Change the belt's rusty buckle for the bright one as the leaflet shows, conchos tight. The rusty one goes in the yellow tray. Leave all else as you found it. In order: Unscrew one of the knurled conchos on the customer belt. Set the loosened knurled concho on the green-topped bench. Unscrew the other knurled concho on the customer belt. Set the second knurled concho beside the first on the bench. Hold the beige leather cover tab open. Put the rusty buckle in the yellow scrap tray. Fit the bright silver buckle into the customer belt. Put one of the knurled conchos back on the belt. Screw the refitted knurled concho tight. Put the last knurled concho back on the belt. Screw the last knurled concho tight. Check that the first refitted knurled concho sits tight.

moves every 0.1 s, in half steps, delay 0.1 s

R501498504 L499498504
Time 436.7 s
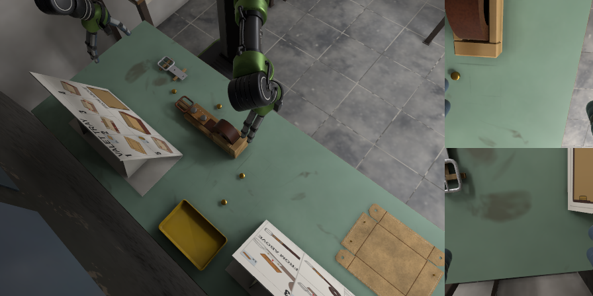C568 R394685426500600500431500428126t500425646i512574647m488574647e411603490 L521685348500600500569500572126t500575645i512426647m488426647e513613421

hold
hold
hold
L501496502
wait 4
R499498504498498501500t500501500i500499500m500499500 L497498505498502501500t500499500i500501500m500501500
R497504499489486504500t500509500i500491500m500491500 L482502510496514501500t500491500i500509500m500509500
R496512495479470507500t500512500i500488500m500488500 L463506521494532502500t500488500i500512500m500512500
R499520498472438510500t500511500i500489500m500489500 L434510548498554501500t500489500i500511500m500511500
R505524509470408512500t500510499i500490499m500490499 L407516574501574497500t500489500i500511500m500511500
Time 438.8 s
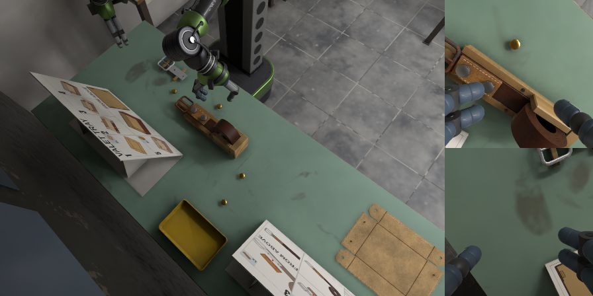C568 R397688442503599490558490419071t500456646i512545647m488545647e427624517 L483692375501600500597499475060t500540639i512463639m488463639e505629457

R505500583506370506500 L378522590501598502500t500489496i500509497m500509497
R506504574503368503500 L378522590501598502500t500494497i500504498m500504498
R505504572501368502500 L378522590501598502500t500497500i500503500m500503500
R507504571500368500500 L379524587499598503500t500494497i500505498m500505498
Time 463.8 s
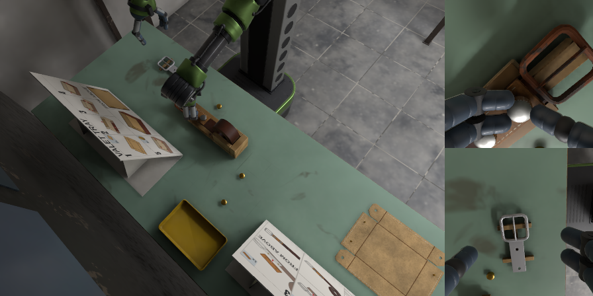C568 R429689441502600501567498574080t500451646i512548647m488548647e470631534 L463717376501600497492503600014t500518629i512487630m488487630e516623416

L503500503501350502500
L503500503499350503500
L503500503499350503500
L503500503499352503500
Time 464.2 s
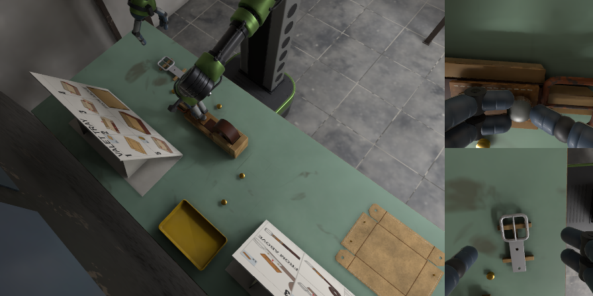C568 R429689441502600501567498574080t500451646i512548647m488548647e470631534 L463717377503600499415503552014t500518629i512487630m488487630e530629428

L503500503499360503500
L503500503496368501500
L501500502496378501500
L501500502496390501500
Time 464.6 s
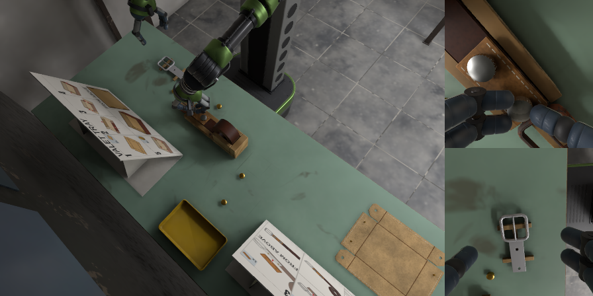C568 R429689441502600501567498574080t500451646i512548647m488548647e470631534 L463717377503600502402503479014t500518629i512487630m488487630e537631437

L499498503497416503500
L498496501496450501500
L500490500496476501500
L500484500
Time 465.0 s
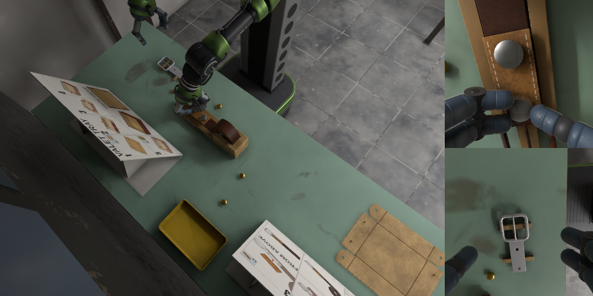C568 R429689441502600501567498574080t500451646i512548647m488548647e470631534 L463717377501600502417502445014t500518629i512487630m488487630e538632439

L503484501
Lt500499500
hold
hold
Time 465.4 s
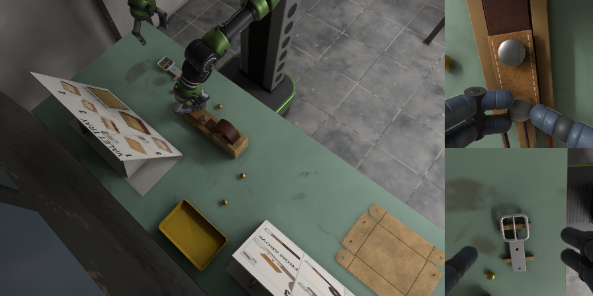C568 R429689441502600501567498574080t500451646i512548647m488548647e470631534 L463715377501600501417502444014t500518629i512487630m488487630e539632440

L500492506500516500500
L501484516500534500500
L505478540500568500500
L508478567500598500500
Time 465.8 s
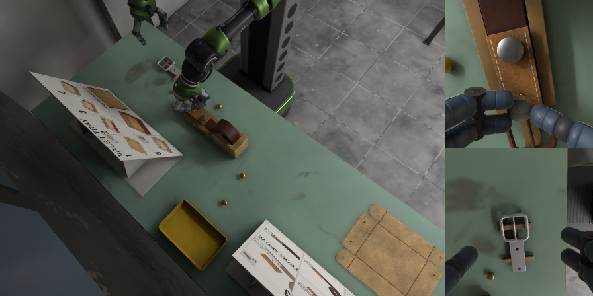C568 R429689441502600501567498574080t500451646i512548647m488548647e470631534 L463714379502600501410502457014t500518629i512487630m488487630e540632441

L511484595500624500500
L510490611501638502500
L512500616503644501500t500498499
L510510611503646501500t500497499i500503499m500503499
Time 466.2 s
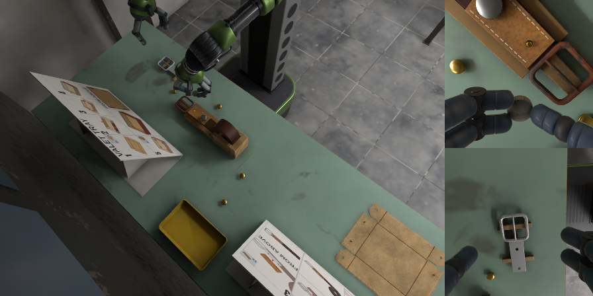C568 R429689441502600501567498574080t500451646i512548647m488548647e470631534 L465712393503600499401503517014t500518629i512487630m488487630e544632444

L508532588503646501500
L507552563503644501500
L503564535504626499500
L502566518504602499500
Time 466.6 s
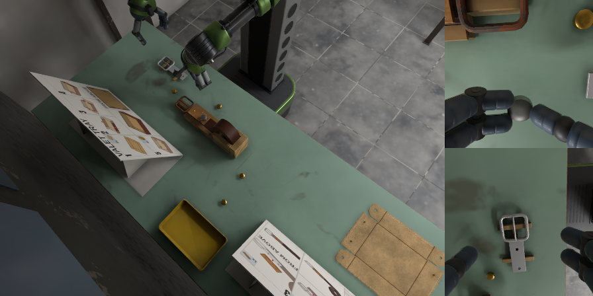C568 R429689441502600501567498574080t500451646i512548647m488548647e470631534 L467719407500600497452503588013t500518629i512488631m488488630e540632441

L502550506504566499500
L503534503502536499500t500498499m500502499
Lt500499500i500501500m500501500
Lt500501500i500499500m500499500
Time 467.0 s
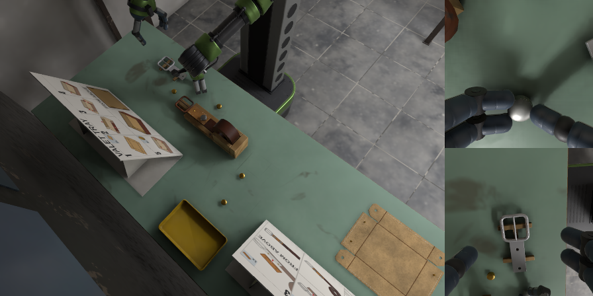C568 R429689441502600501567498574080t500451646i512548647m488548647e470631534 L467726407500600498479502598014t500518629i512487631m488488631e533631437

Lt500502500i500498500m500498500
Lt500504500i500496500m500496500
Lt500505500i500495500m500495500
L500500500t500505500i500492500m500492500
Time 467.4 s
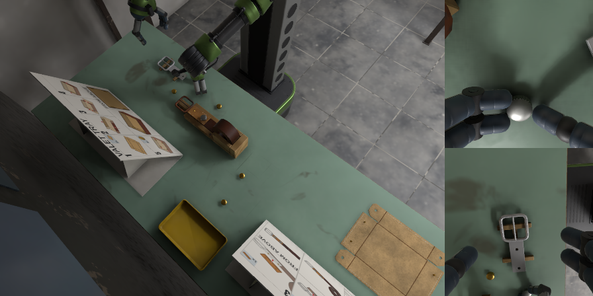C568 R429689441502600501567498574080t500451646i512548647m488548647e470631534 L467726407500600498479502598021t500522629i512484631m488484631e533631436

Lt500502500i500493500m500493500
hold
L501488502500510500500
L501470502500528500500
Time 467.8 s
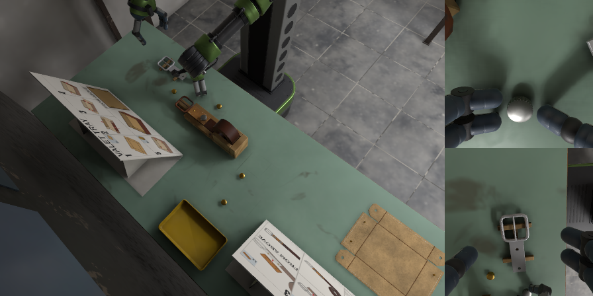C568 R429689441502600501567498574080t500451646i512548647m488548647e470631534 L467726407500600498479502598029t500524629i512478631m488478631e532631436

L503444495500558500500t500499499i500502499m500502499
L503420484500594500500t500496498i500504498m500504498
L509420457494622502500t500498499i500502499m500502499
L514438422485638507500t500495498i500503499m500503499
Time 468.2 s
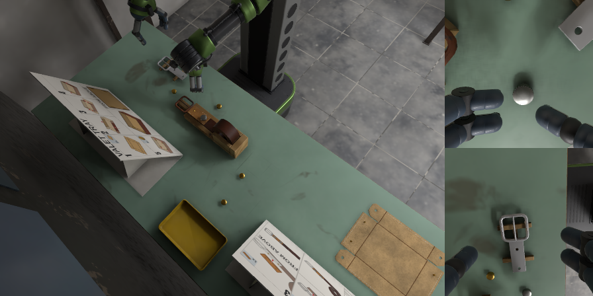C568 R429689441502600501567498574080t500451646i512548647m488548647e470631534 L467715405498600497523503597025t500521628i512480629m488480629e531631436

L517466401485632507500t500501501i500499501m500499501
L516486402491612503500
L513494413496592495500i500498501m500498501
L512496422501580489500t500501501
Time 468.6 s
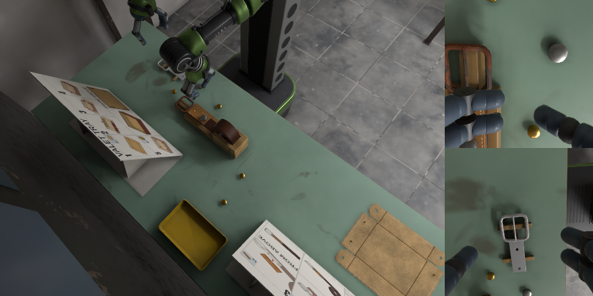C568 R429689441502600501567498574080t500451646i512548647m488548647e470631534 L469712390492600495578510562026t500522629i512479630m488479630e526629431

L514498417502586487500
L517504401502606487500
L518514403502612489500
L516528423501600491500
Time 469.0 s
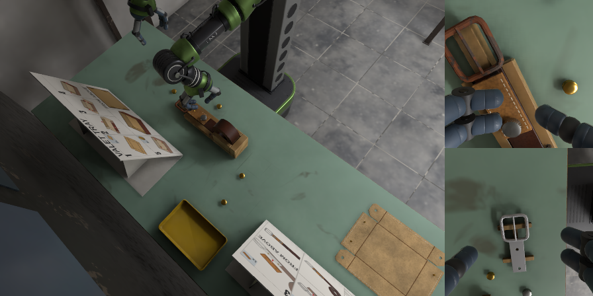C568 R429689441502600501567498574080t500451646i512548647m488548647e470631534 L471712375496600500599504513027t500522629i512479630m488479630e519626424

L511534452501572496500
L506530479497540499500
L502520493t500495500i500505500m500505500
hold
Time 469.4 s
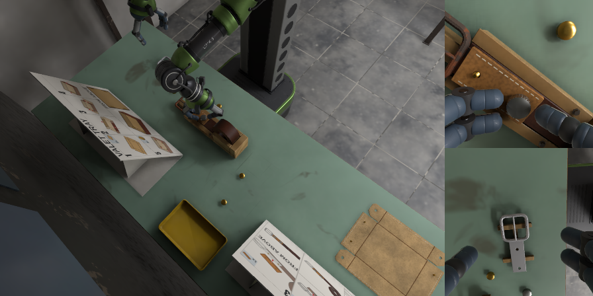C568 R429689441502600501567498574080t500451646i512548647m488548647e470631534 L472717369498600501598502482025t500521629i512479630m488480630e516624422

Lt500495500i500505500
Lt500495500i500505500m500505500
Lt500501500i500505500m500505500
Lt500501500i500505500m500505500
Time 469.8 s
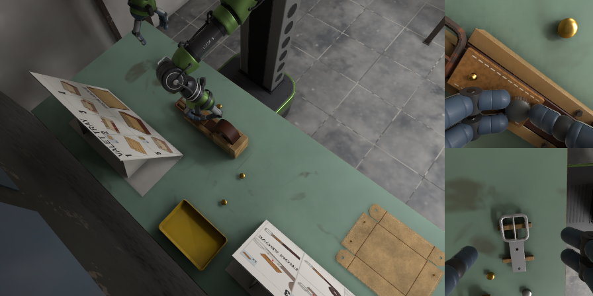C568 R429689441502600501567498574080t500451646i512548647m488548647e470631534 L472718369498600500598502482014t500517630i512486630m488485631e516624422

Li500505500m500499500
Lt500496498i500501499m500501499
L503500501500492500500t500492496i500503498m500503498
L502500499500454500500t500489495i500505497m500506497
L500500500500412500500t500493497i500504497
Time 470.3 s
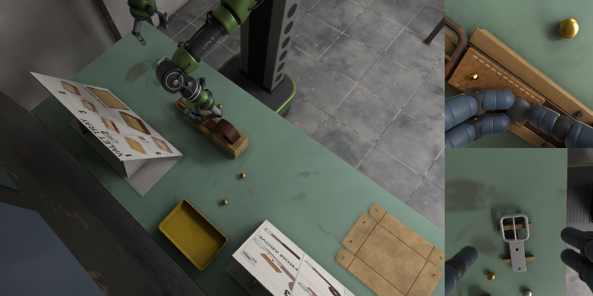C568 R429689441502600501567498574080t500451646i512548647m488548647e470631534 L472718369498600500599502487011t500514627i512487631m488486631e516624421

L500500500500378500500t500496499
L500500500502362499500t500497499m500506497
L501500502502356499500t500496499
L501500502503354501500
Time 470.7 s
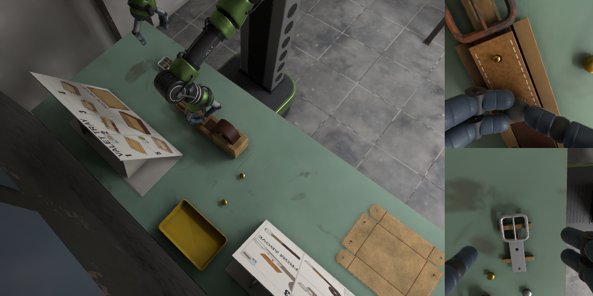C568 R429689441502600501567498574080t500451646i512548647m488548647e470631534 L472718369498600498584502555010t500513627i512488630m488485631e512620413

L503500501501354502500t500495498i500505497m500507496
L503500501501354502500t500494498
L503500501503354501500
L503500501503354501500i500506497m500508496
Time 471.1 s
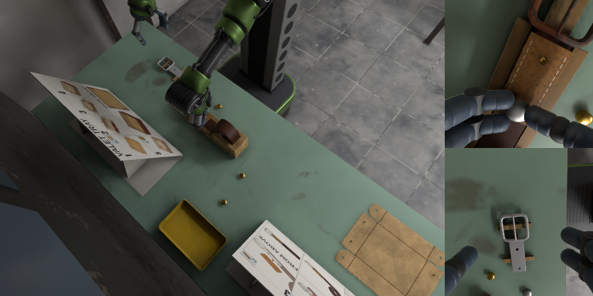C568 R429689441502600501567498574080t500451646i512548647m488548647e470631534 L472718369500600497518503598010t500513627i512487630m488485631e518622412

L503502501503354501500t500493497i500507496m500509495
L503502501501354502500
L503502501501354502500
L503502501501354502500
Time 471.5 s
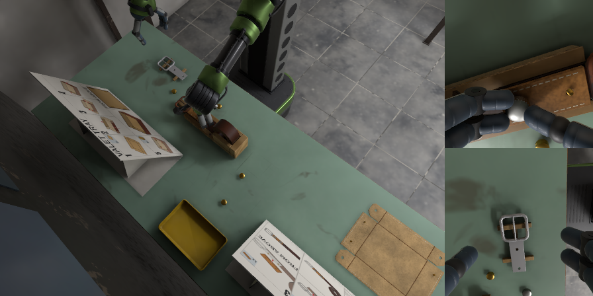C568 R429689441502600501567498574080t500451646i512548647m488548647e470631534 L472717368501600498442503581010t500513627i512487631m488485631e527627420

L503502503501354502500
L503502503501354502500
L503502503500354500500
L503502503498358501500
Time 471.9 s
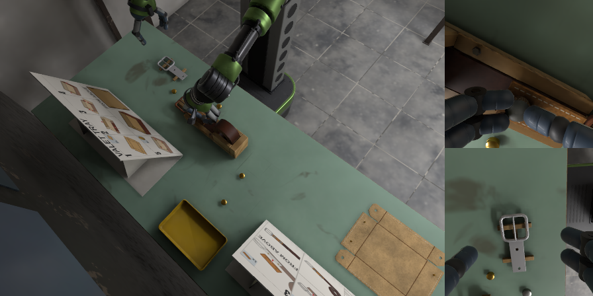C568 R429689441502600501567498574080t500451646i512548647m488548647e470631534 L472717368503600500401503514010t500513627i512487631m488485631e535631431

L503502503498368501500
L504502505497380503500
L501502504497400503500t500496499i500505498m500506497
L499502504497434503500t500499499i500501499m500502499
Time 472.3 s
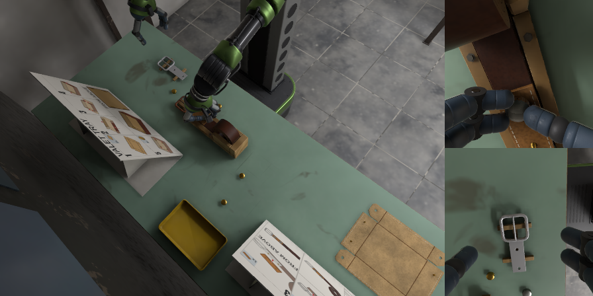C568 R429689441502600501567498574080t500451646i512548647m488548647e470631534 L472717368502600501415503447010t500513627i512487631m488485631e539632438

L499500504499476503500t500501500i500499500m500499500
L501496504500526500500t500503500i500497500m500497500
L501490502500566500500t500504500i500496500m500496500
L499486503500594500500t500506501i500492500m500494500
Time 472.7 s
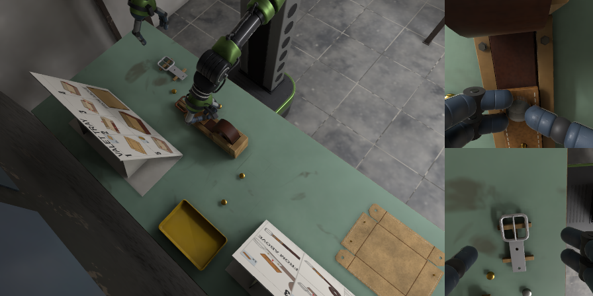C568 R429689441502600501567498574080t500451646i512548647m488548647e470631534 L472717369502600501414502448014t500515626i512485631m488483631e540632439

L495484504500618500500t500507502
L492486507500638500500
L492490507501652502500t500503502
L495492504501658504500
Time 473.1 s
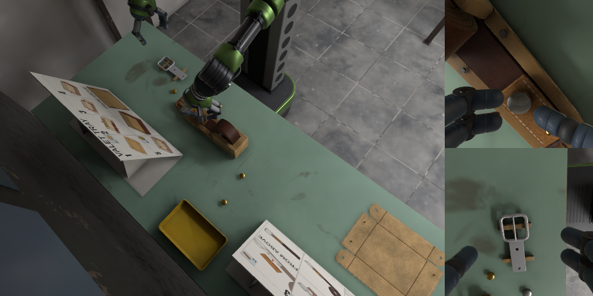C568 R429689441502600501567498574080t500451646i512548647m488548647e470631534 L472715370503600500400503506026t500521628i512479631m488479631e537631435

L496494501501660504500t500501501
L500496500503660501500
L500496500502660499500
L501498502501660497500
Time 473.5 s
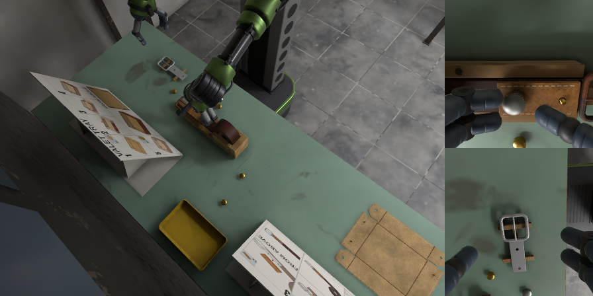C568 R429689441502600501567498574080t500451646i512548647m488548647e470631534 L471715369500600497451503587027t500522629i512479631m488478631e527627421

L501496502501660497500
L503498503501660497500
L503496503501660496500
L503498501501660496500
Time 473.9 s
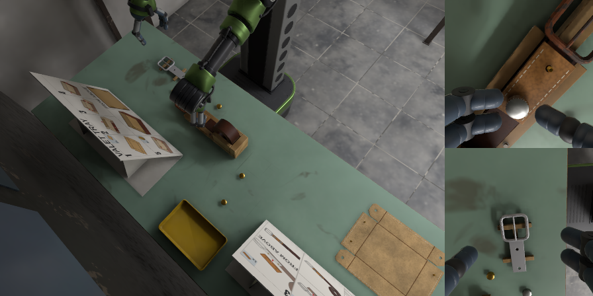C568 R429689441502600501567498574080t500451646i512548647m488548647e470631534 L471715370498600498537503593027t500522629i512479631m488478631e517622414

L506506498499660496500
L509514495499660496500
L509516497499660496500
L508512497499648496500t500495500i500505500m500506499
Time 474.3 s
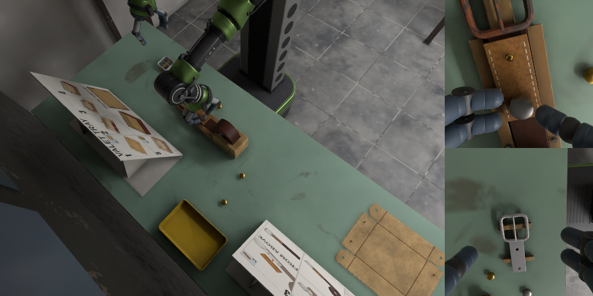C568 R429689441502600501567498574080t500451646i512548647m488548647e470631534 L471717369497600500595503530027t500522629i512479631m488478631e513622416

L506506500497606497500
Li500505500
L502500499497522499500t500495500i500505500m500505500
Lt500495500i500505500m500505500
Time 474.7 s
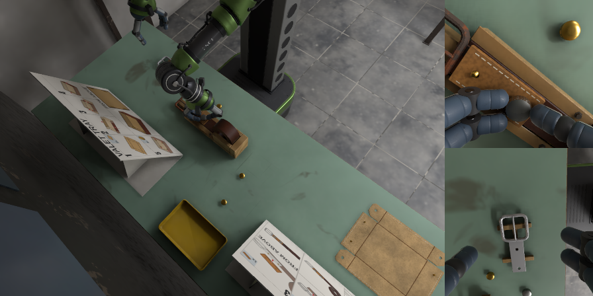C568 R429689441502600501567498574080t500451646i512548647m488548647e470631534 L472718369498600500599502484016t500517629i512484631m488484630e516624421

Lt500501500i500505500m500505500
Lt500499500i500501500m500501500
L501500502t500495497i500503498m500503498
Lt500490495i500505497m500505497
L501500502500468500500t500490494i500506496m500506496
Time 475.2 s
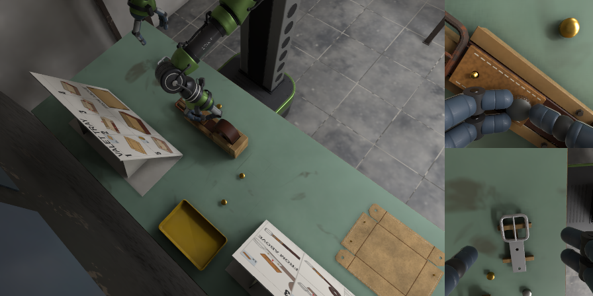C568 R429689441502600501567498574080t500451646i512548647m488548647e470631534 L472718369499600500599501483013t500517630i512486631m488486631e515624421

L501500502501420502500t500492496m500506497
L501500502501376502500t500495498i500506497
L501500502500352500500i500505497m500505497
L501500502500342500500
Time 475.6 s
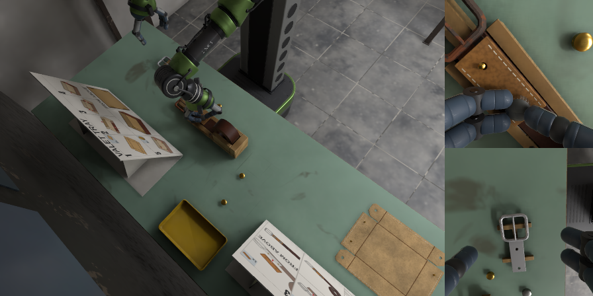C568 R429689441502600501567498574080t500451646i512548647m488548647e470631534 L472718369497600499597503526010t500513627i512486631m488486631e513621415

L503500501502340499500
L503500501502340499500
L503500501502340499500t500497500
L503500501502338499500
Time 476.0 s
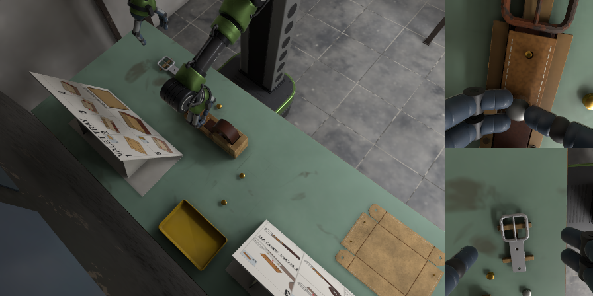C568 R429689441502600501567498574080t500451646i512548647m488548647e470631534 L472718369499600498542503591010t500513627i512486631m488486631e516621412

L503500501501338502500
L503502501501338502500
L503502501501338502500i500504498
L503502501501338502500
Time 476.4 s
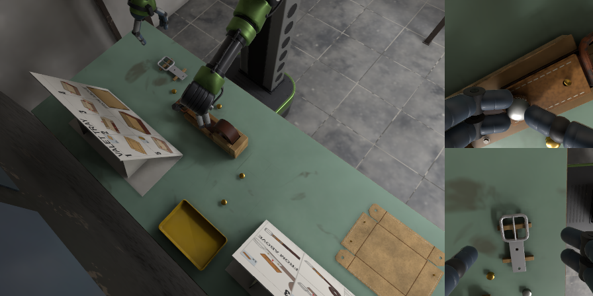C568 R429689441502600501567498574080t500451646i512548647m488548647e470631534 L472717369502600498455503589010t500513627i512486631m488486631e526627419

L503502501501338502500
L503502501499340503500
L503502501499342503500
L503502501499352503500
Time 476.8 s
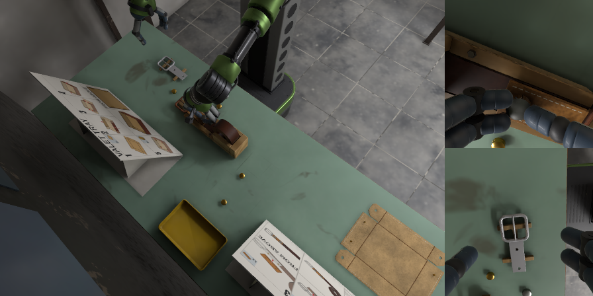C568 R429689441502600501567498574080t500451646i512548647m488548647e470631534 L472717369503600500402503522010t500513627i512486631m488486631e535631432

L501502504499368503500
L501502504498384501500
L501502502498408501500t500498500i500502499m500502499
L499502503499442503500t500499500i500501500m500501500
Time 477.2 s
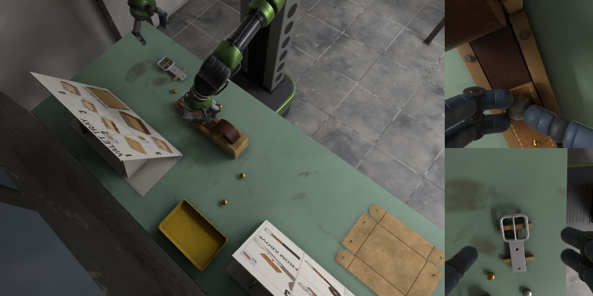C568 R429689441502600501567498574080t500451646i512548647m488548647e470631534 L472717369503600502410503457010t500513627i512486631m488486631e539632438

L501500502499486503500t500502500i500499500m500499500
L501496504498534501500t500503500i500497500m500497500
L501490502500570500500t500505501i500496500m500496500
L499486503500598500500t500507501i500493500m500493500
